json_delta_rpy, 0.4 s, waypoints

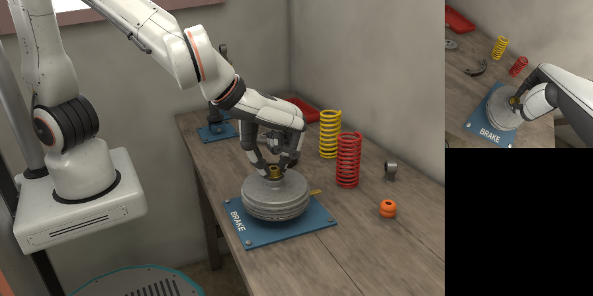R 436 -310 122, 3 1 -100, 100 -9 3, 5, tips 20 47 176, 23 84 179, 9 63 90, -14 59 80, -31 59 73. Base. Camera 138 -856 497, 29 84 -46, 92 -38 -11

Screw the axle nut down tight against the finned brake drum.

{"arm": {"position": {"x": -1.2, "y": 1.5, "z": -0.2}, "rotation": {"roll": -0.4, "pitch": 0.0, "yaw": -20.3}, "grip": 0.00, "thumb": {"thumb_x": 4.3, "thumb_y": 15.8, "thumb_z": -4.9}, "index": {"index_x": 2.2, "index_y": -16.6, "index_z": -5.9}, "middle": {"middle_x": 0.0, "middle_y": 0.5, "middle_z": -0.7}, "ring": {"ring_x": -0.2, "ring_y": 1.6, "ring_z": -0.8}, "little": {"little_x": 0.6, "little_y": -0.2, "little_z": -0.1}}}
